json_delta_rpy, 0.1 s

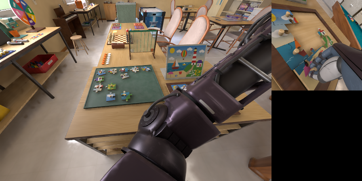R -42 -485 42, 1 0 -100, -62 -78 -1, 5, tips 13 29 105, 20 46 106, 5 48 105, -8 35 51, -18 34 46. Base. Head -60 48. Camera 88 -71 510, 34 -58 -74, -87 -50 0

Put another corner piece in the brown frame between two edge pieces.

{"arm": {"position": {"x": -0.2, "y": 0.0, "z": -1.6}, "grip": 0.00}}
